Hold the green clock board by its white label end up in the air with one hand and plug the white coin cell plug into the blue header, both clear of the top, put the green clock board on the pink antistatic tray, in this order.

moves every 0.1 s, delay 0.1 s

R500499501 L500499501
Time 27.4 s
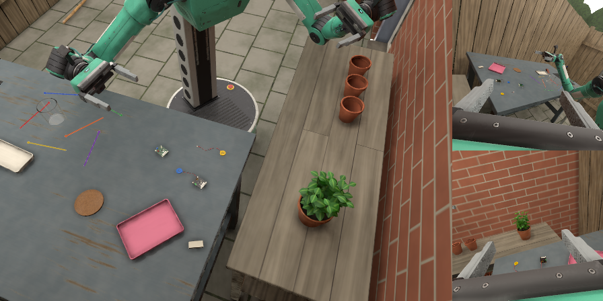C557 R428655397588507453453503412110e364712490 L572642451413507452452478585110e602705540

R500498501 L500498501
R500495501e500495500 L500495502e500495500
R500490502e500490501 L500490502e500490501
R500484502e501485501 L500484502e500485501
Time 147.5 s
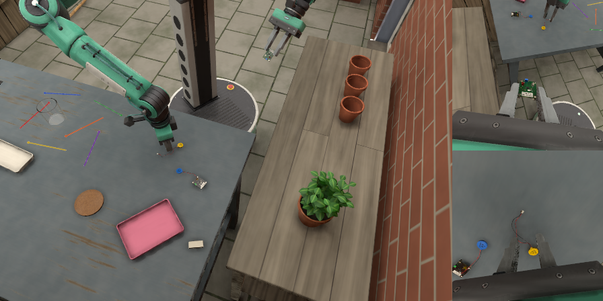C557 R447719398504600501466500594028e375622440 L535673463451571449427500569029e587670573

R483503493501508495500
R491501496
hold
R500499501500500500500
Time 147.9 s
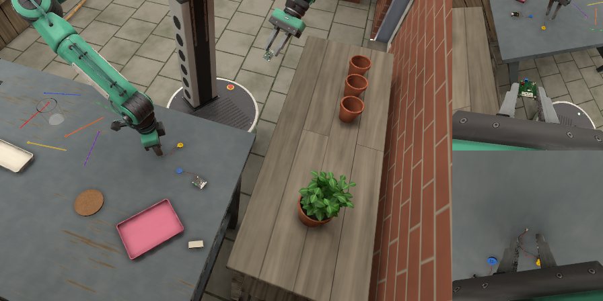C557 R441720394510599502474500597028e371619441 L535673463451571449427500569029e587670573

hold
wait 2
R500499501500504500500
R500500500500509500500
R500500500500515500500
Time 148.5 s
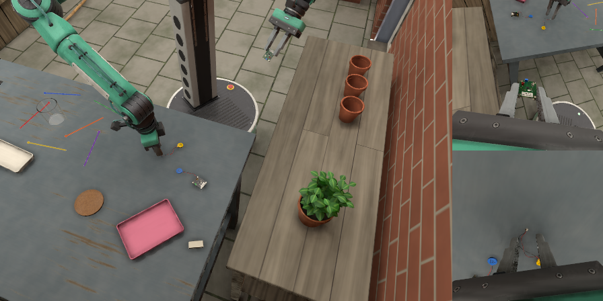C557 R441720395510599502477500597028e371619441 L535673463451571449427500569029e587670573

R500501500500518500500
R500501500500519500500
R500501500500520500500
R501501499500520499500
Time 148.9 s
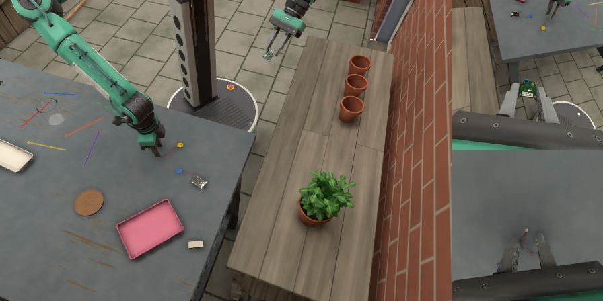C557 R441721394510599500500500600028e371619442 L535673463451571449427500569029e587670573

R501501499500519499500
R500500500500516500500
R499500501500512500500
R500500501500507500500
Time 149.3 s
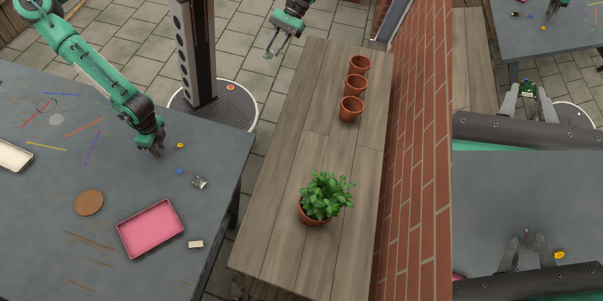C557 R442722393510599498527500596028e371620442 L535673463451571449427500569029e587670573

hold
R500499501
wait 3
R500500501
R500503501
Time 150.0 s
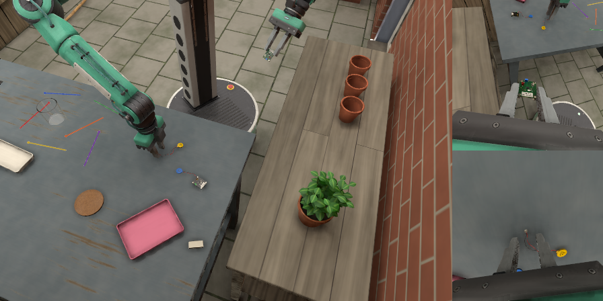C557 R441722393510599497533500594028e371620443 L535673463451571449427500569029e587670573

R500505501
R500505501
R500504501
R500504501
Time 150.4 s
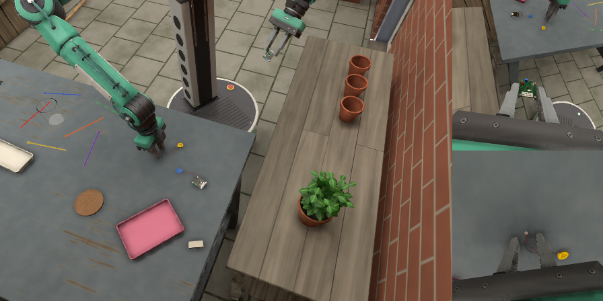C557 R441724393510599497533499594028e371622443 L535673463451571449427500569029e587670573

R500503501
R500502501
R500501501
R500502501
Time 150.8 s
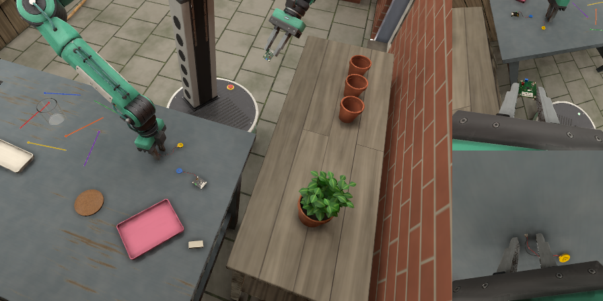C557 R441725393510599497533499594028e372623443 L535673463451571449427500569029e587670573

R500502501
R500499501
hold
hold
